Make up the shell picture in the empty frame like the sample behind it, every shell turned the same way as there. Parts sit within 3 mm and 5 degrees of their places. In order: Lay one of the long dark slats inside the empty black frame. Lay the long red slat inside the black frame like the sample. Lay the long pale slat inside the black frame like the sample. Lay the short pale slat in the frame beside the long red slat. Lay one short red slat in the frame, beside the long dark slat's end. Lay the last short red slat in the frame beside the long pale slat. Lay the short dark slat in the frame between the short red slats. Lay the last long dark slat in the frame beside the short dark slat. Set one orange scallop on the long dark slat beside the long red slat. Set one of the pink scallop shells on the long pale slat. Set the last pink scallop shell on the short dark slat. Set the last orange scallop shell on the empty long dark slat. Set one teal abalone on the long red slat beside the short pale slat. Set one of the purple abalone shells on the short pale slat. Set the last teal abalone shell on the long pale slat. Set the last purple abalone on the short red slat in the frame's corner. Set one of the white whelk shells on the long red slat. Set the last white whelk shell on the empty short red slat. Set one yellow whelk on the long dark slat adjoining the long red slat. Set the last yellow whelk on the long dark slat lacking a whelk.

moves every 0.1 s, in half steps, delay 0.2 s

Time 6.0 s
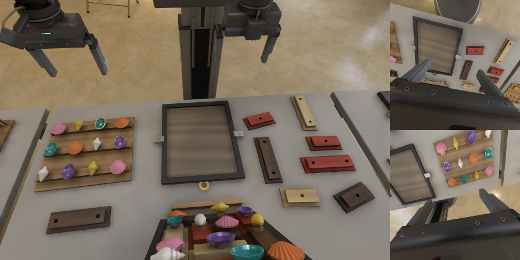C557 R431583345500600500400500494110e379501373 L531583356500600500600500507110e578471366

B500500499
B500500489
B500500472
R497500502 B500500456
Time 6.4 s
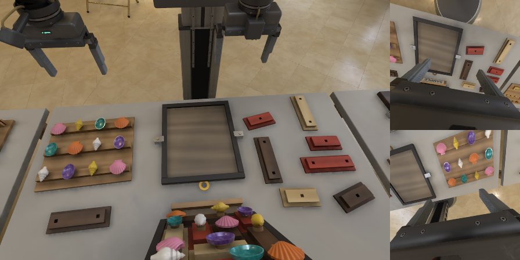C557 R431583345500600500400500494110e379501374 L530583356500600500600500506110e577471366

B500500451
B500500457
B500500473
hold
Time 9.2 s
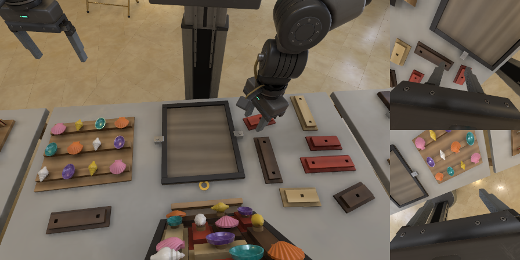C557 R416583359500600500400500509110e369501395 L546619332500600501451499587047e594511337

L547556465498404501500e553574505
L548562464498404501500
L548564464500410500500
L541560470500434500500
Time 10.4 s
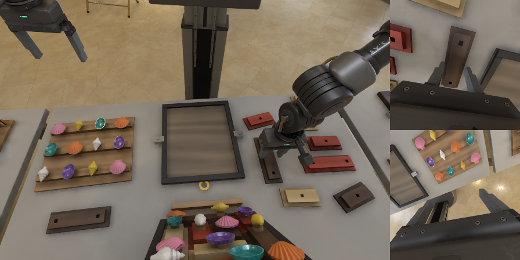C557 R416583359500600500400500509110e369501395 L563645320500600500400500493047e608539339

L500500500
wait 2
L501510502
L501520502
L501522502
L501516502
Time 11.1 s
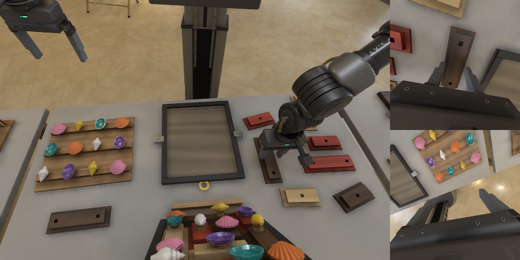C557 R416583359500600500400500509110e369501395 L563646320500600500400500493047e608539339

L500508500
L498504501500500500484
hold
L500500500
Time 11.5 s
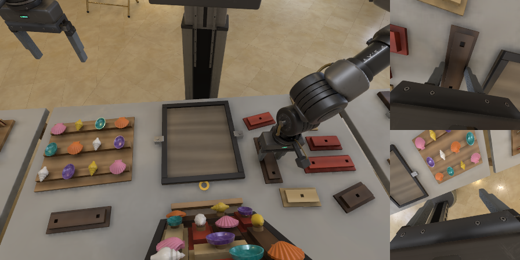C557 R416583359500600500400500509110e369501395 L563650320500600500400500493047e607542339

hold
hold
hold
L500496500
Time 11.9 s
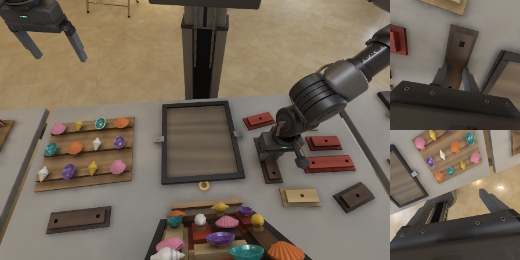C557 R416583359500600500400500509110e369501395 L563650320500600500400500493035e607542339

L500484500
L497466502
L478448506e490458494
L451440511
L418454517
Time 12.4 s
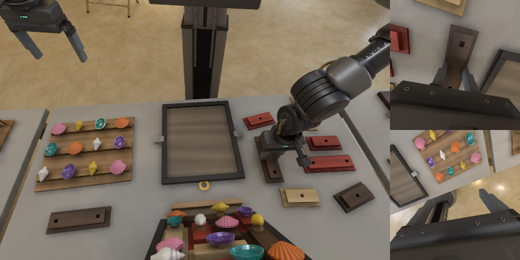C557 R416583359500600500400500509110e369501395 L563647320500600500400500493035e608540339

L392476524502498499500
L381494526
L392508524500498500500
L417520519
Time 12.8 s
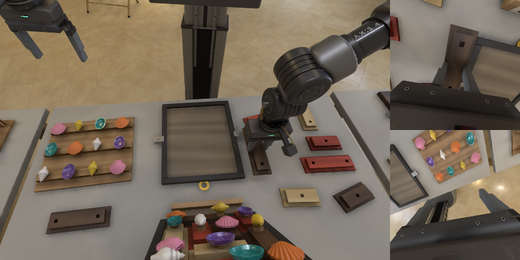C557 R416583359500600500400500509110e369500395 L544637324500600500400500493035e591535334

L443526514
L472524507
L492518502
L502512499e497502499
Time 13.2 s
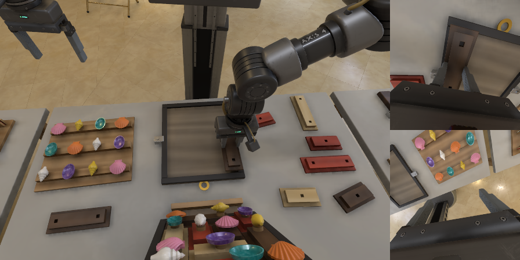C557 R415583359500600500400500509110e369500395 L528642327500600500400500492035e579540333

L502508499
L500504500
L500502500
hold
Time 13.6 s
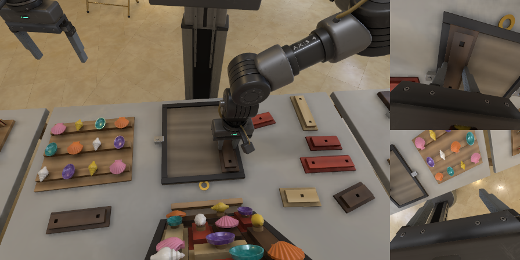C557 R416583359500600500400500509110e369501395 L528644327500600500400500492035e579541333

hold
hold
L499498503
L496500505
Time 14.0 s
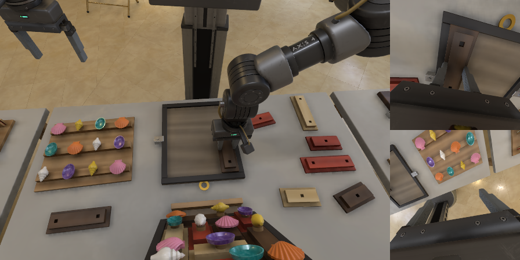C557 R416583359500600500400500509110e369501395 L528645327500600500400500492035e579541333

L497502502
L498504501
L500506500
L500510500
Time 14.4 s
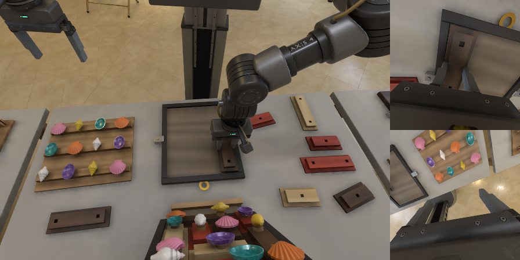C557 R416583359500600500400500509110e369501395 L528645327500600500400500492035e578542333

L502510499
L502510499
L502506499
L502504499
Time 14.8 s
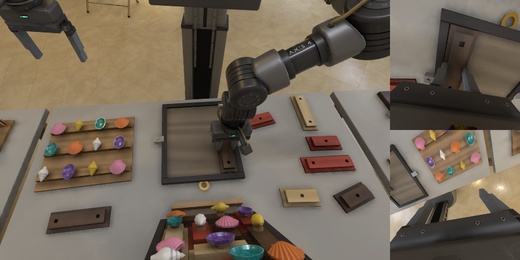C557 R416583359500600500400500509110e369501395 L528647327500600500400500492035e578543333

L502502499
hold
hold
L500500500500500500511
